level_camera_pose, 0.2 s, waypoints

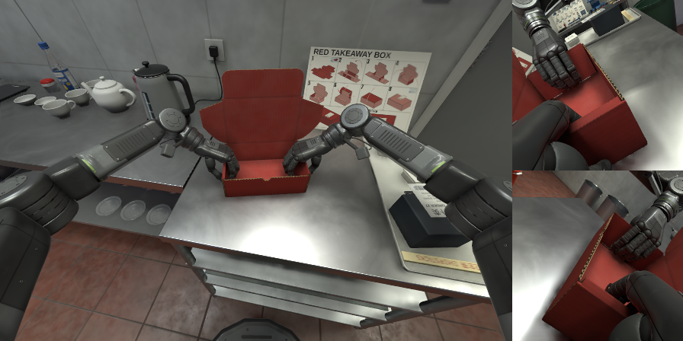R 133 455 411, -14 99 -3, -99 -15 -8, 28, tips 15 24 123, 21 66 124, 4 68 124, -12 68 122, -28 66 109. L -93 457 396, 16 97 -17, -99 16 -4, 3, tips 17 -38 122, 20 -56 125, 4 -56 124, -12 -56 121, -28 -57 109. Base. Head 0 38. Camera 1276, 0 73 69, 100 0 0
R533614353486599497401485492028t500500500i500500500m500500500r500500500l500500500 L477614349516597483401516496003t500500500i500500500m500500500r500500500l500500500 B500500500 E500500

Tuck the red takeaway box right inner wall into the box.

R534614353484599497402484493017t501507499i500493499m500496500r500498499l500497500 L477617348516597481401515494000t502473487i500517492m500507497r500502499l500501500
